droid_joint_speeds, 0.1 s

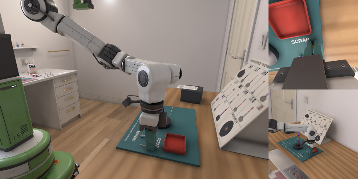R joints -18 54 68 61 -49 -89 -37, 877 -164 22, 0 0 -100, 0 -100 0, 8. Torso joints 482. Base. Camera 965 -584 340, -31 90 -29, 95 32 0

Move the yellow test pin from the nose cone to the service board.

[0.01, 0.00, -0.01, -0.03, -0.01, 0.00, 0.01, 0.78, 0.000, 0.000, 0.000, 0.00]
